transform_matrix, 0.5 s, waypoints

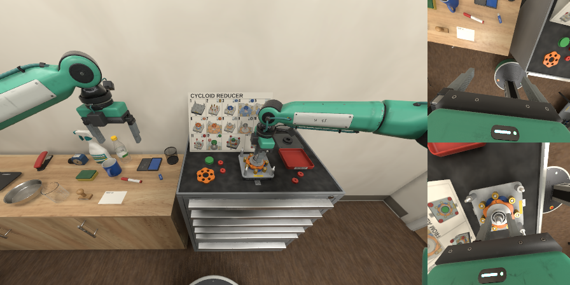R 570 -196 89, 0 1 -100, -100 1 0, 34. L 510 306 237, 0 0 -100, 0 -100 0, 110. Base. Camera 141 0 531, 76 -1 -65, -1 -100 0
right matrix: -0.012 -1.000 0.002 0.570 -1.000 0.012 0.012 -0.196 -0.012 -0.002 -1.000 0.089; gripper: 0.034
left matrix: 1.000 0.000 -0.003 0.510 0.000 -1.000 -0.001 0.306 -0.003 0.001 -1.000 0.237; gripper: 0.110
base: 0.000 0.000 0.000

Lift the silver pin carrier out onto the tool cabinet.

right matrix: -0.012 -1.000 0.003 0.570 -1.000 0.012 0.012 -0.195 -0.012 -0.003 -1.000 0.088; gripper: 0.009
left matrix: 1.000 0.000 -0.002 0.510 0.000 -1.000 0.000 0.305 -0.002 0.000 -1.000 0.237
base: 0.000 0.000 0.001
